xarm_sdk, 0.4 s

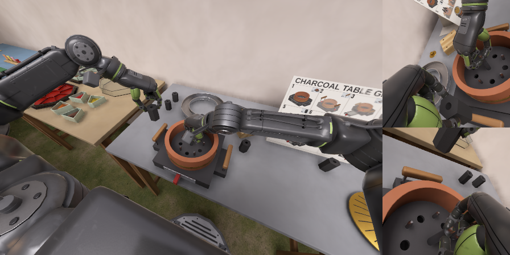R 382 151 107, 1 8 -100, 54 84 7, 2, tips 17 34 107, 19 57 110, 7 45 63, -10 43 56, -22 42 51. L 376 307 217, 4 -4 -100, -62 78 -6, 18, tips 16 -24 124, 15 -69 125, 6 -45 63, -10 -43 56, -22 -42 51. Base. Head 23 48. Camera 95 34 514, 61 26 -75, 39 -92 0
right.set_servo_cartesian([381.7, 150.7, 107.4, 176.0, -2.2, 147.3])
right.set_gripper_position(18)
right.move_thumb(16.5, 33.9, 107.4)
right.move_index(18.7, 56.6, 109.5)
right.move_middle(6.7, 45.1, 63.0)
right.move_ring(-9.8, 43.0, 56.0)
right.move_little(-21.9, 42.0, 50.6)
left.set_servo_cartesian([376.5, 306.6, 216.8, -176.5, 0.3, -141.5])
left.set_gripper_position(157)
left.move_thumb(16.1, -24.2, 124.3)
left.move_index(15.5, -68.5, 125.3)
left.move_middle(6.4, -45.1, 62.9)
left.move_ring(-10.0, -43.0, 56.0)
left.move_little(-21.8, -42.2, 51.0)
base.move(0.0, 0.0, 0.0)
head.move(22.7, 48.1)

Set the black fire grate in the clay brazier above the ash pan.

right.set_servo_cartesian([381.5, 150.5, 95.6, 176.0, -2.2, 147.2])
right.set_gripper_position(0)
right.move_thumb(19.1, 54.6, 91.4)
right.move_index(24.4, 31.4, 86.5)
right.move_middle(6.7, 45.2, 63.0)
right.move_ring(-10.0, 42.8, 55.9)
right.move_little(-21.4, 41.6, 50.8)
left.set_servo_cartesian([376.1, 306.5, 217.0, -176.5, 0.3, -141.5])
left.set_gripper_position(23)
left.move_thumb(17.1, -34.2, 122.2)
left.move_index(16.7, -59.1, 123.4)
left.move_middle(6.5, -45.1, 62.8)
left.move_ring(-10.1, -42.7, 56.4)
left.move_little(-21.5, -42.2, 50.9)
base.move(0.0, -0.2, 0.0)
head.move(22.6, 48.1)
